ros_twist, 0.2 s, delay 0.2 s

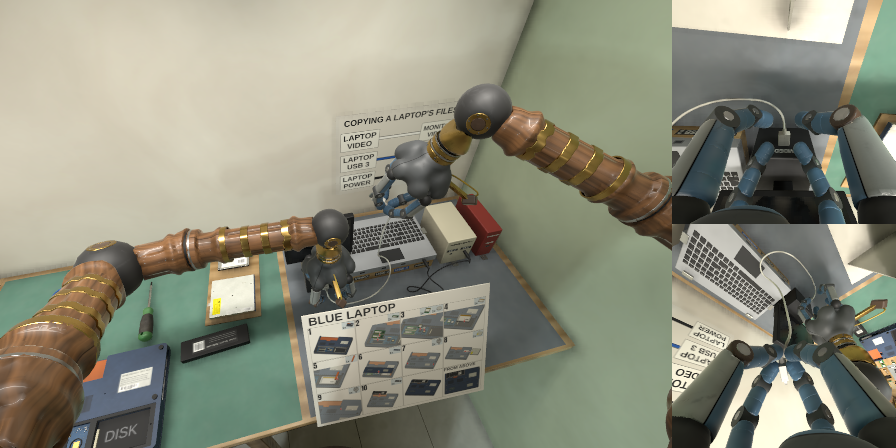R 638 -119 370, 21 39 -89, -32 89 32, 11, tips 0 -15 179, 14 1 178, 2 15 179, -21 -1 179. L 581 22 95, 9 3 -100, -87 49 -7, 47, tips 0 33 179, 33 0 179, 0 -33 179, -33 0 179. Base. Camera 117 -1 862, 68 0 -73, 0 -100 0

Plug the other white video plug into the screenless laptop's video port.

right_twist: {linear: {x: -0.017, y: 0.009, z: -0.030}, angular: {x: 0.07, y: -0.03, z: 0.04}}
right_gripper: {position: 0.008}
right_thumb: {thumb_x: 0.000, thumb_y: 0.000, thumb_z: 0.000}
right_index: {index_x: 0.000, index_y: 0.000, index_z: 0.000}
right_middle: {middle_x: 0.000, middle_y: 0.000, middle_z: 0.000}
right_ring: {ring_x: 0.000, ring_y: 0.000, ring_z: 0.000}
left_twist: {linear: {x: 0.062, y: 0.009, z: 0.262}, angular: {x: -0.24, y: 0.13, z: 0.04}}
left_gripper: {position: 0.048}
left_thumb: {thumb_x: 0.000, thumb_y: 0.000, thumb_z: 0.000}
left_index: {index_x: 0.000, index_y: 0.000, index_z: 0.000}
left_middle: {middle_x: 0.000, middle_y: 0.000, middle_z: 0.000}
left_ring: {ring_x: 0.000, ring_y: 0.000, ring_z: 0.000}
cmd_vel: {linear: {x: 0.000, y: 0.000}, angular: {z: 0.00}}
